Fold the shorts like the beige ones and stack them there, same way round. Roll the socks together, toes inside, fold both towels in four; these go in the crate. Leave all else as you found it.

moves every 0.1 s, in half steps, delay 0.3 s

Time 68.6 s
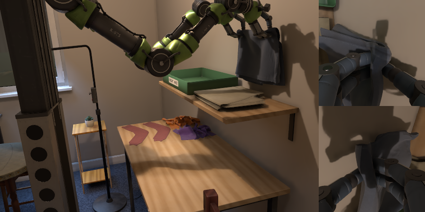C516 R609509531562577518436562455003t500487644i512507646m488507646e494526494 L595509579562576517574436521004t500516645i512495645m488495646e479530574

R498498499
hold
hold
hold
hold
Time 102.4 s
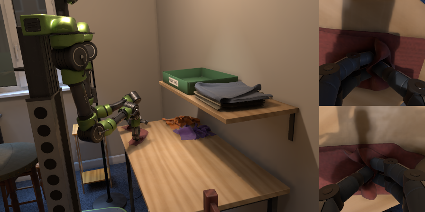C516 R453663649500600500479500402000t500494646i512506647m488506646e407614557 L437663710500600500433500575000t500508645i512494646m488496646e378614648

R497502494t500518488i500487492m500488493 L494502503t500483490i500512493m500511493
R496502491t500493498i500509499m500510499 L493502505t500507498i500490499m500489499
R496502491t500474500i500523500m500524500 L493502505t500524501i500476500m500473501
R496502491t500470501i500528501m500528501 L493502505t500528502i500472501m500472502
R496500491t500470500i500528500m500522501 L493500505t500526502i500473501m500472501
R496500491t500479499i500522499m500510500 L494500503t500518500i500479500m500479500
R498500492t500485499i500516499m500503500 L494502503t500512499i500485499m500484499
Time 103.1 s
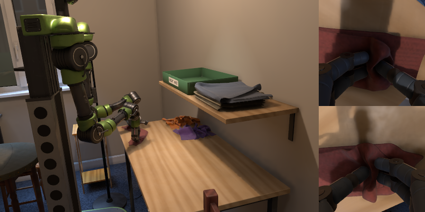C516 R453664648500600500479500402019t500482645i512517646m488518646e407614556 L436664711500600500433500575020t500520644i512483646m488483646e378614647

R498500492t500495500i500505500m500499500 L494502503m500489499
R498500492t500512500i500489500m500493499 L493502505t500493500i500504500m500504500
R496500491t500527496i500477498m500484497 L493500505t500478497i500518499m500518499
R496500491t500536491i500471495m500477494 L493500505t500467492i500528496m500528496
R498500492i500477495m500481495 L493500505t500470490i500526495m500527495
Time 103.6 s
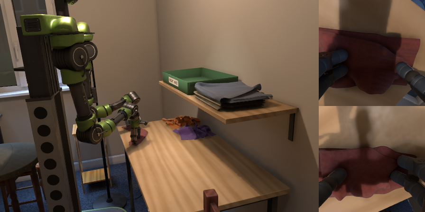C516 R452664647500600500479500402064t500457644i512542645m488533646e406614555 L435664712500600500433500575066t500541644i512459645m488459645e378614647

R498498492t500514497i500487498m500488498 L493500505t500482494i500519496m500519496
R498498492t500501502i500496501m500497501 L494498506t500496501i500508500m500508500
R496498491t500495505i500501503m500502503 L494498506t500504505i500501502m500501502
R497498489t500495505i500502503 L493498505t500506505i500499502m500499502
Rt500495503i500503502m500503502 L493498505t500506504i500499502m500498502
